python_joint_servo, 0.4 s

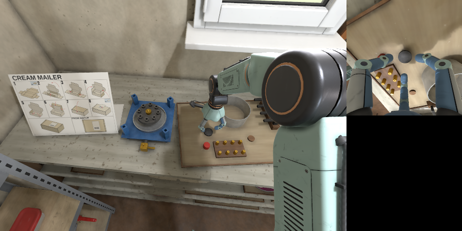R joints -23 40 93 -3 42 56, 487 218 901, 0 0 -100, 86 -50 0, 55, tips 0 -36 146, 31 18 146, -31 18 146. Torso joints 302. Base. Camera 40 234 1545, 56 20 -81, 33 -94 0
arm.servo_j([-0.409, 0.693, 1.631, -0.057, 0.726, 0.977])
arm.gripper.move(0.055)
arm.move_thumb(0.000, -0.036, 0.146)
arm.move_index(0.031, 0.018, 0.146)
arm.move_middle(-0.031, 0.018, 0.146)
torso.move(0.302)
base.move(0.000, 0.000, 0.000)

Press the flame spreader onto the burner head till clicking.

arm.servo_j([-0.389, 0.734, 1.637, -0.062, 0.676, 0.962])
arm.gripper.move(0.056)
arm.move_index(0.032, 0.018, 0.146)
